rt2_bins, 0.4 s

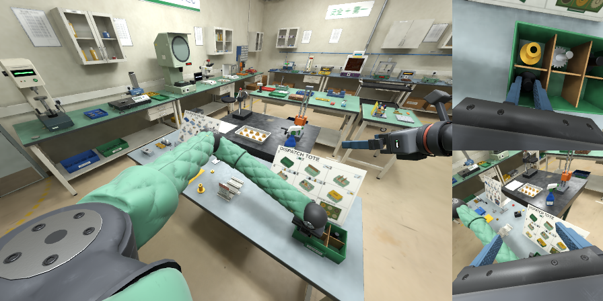R 673 -63 526, 56 63 -54, 76 -65 4, 110. L 638 -35 47, 30 -3 -95, -9 -100 0, 25. Base. Camera 137 49 757, 67 47 -57, 57 -82 -1

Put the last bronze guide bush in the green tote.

0 128 128 128 128 128 128 0 127 137 159 128 128 129 144 128 128 128
